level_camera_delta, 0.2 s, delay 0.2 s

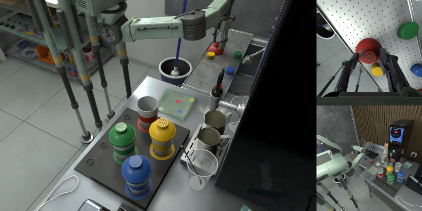R 338 737 1170, 0 100 0, 53 0 -85, 56. Base. Camera 1578, 0 73 68, 100 0 0

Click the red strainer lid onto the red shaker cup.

R500500500500500500460 B500500500
